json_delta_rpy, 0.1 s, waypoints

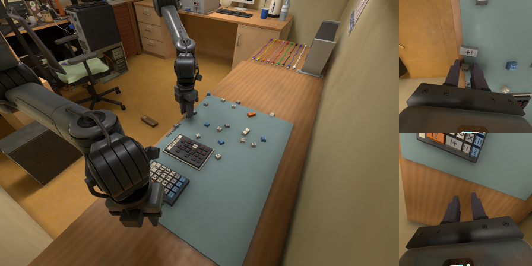R 348 -270 100, 0 0 -100, 87 49 0, 28. L 160 167 26, 0 0 -100, 97 -25 0, 28. Base. Camera 526 -348 537, -35 61 -71, 85 52 2

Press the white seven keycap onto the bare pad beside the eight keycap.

{"right": {"position": {"x": -0.1, "y": 0.4, "z": 1.0}, "rotation": {"roll": -0.3, "pitch": 0.1, "yaw": 0.4}}, "left": {"position": {"x": 0.0, "y": -0.1, "z": 0.0}, "rotation": {"roll": 0.0, "pitch": 0.0, "yaw": 0.1}, "grip": 0.11}, "base": {"forward": 0.3, "left": -0.7, "turn_left": 0.0}}
